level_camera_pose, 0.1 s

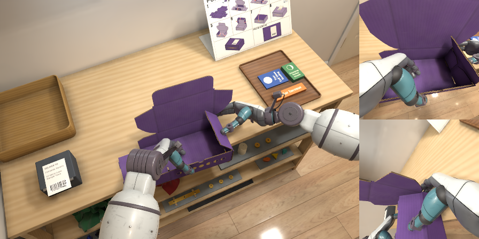R 91 925 576, -90 10 -42, -33 47 82, 105, tips 22 -5 153, 30 120 155, 6 120 155. L -30 967 447, 59 80 -4, 38 -33 -86, 70, tips 20 -12 153, 30 -103 154, 7 -101 153. Base. Camera 1808, -4 84 54, 100 5 0
R523731394410510458467547582105t500500500i500500500m500500500 L493742362559580496538467414070t500500500i500500500m500500500 B500500500

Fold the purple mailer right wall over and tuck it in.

R521733393409521464477546586105t500499500 L493744361560580494538465414068t500497500m499498502
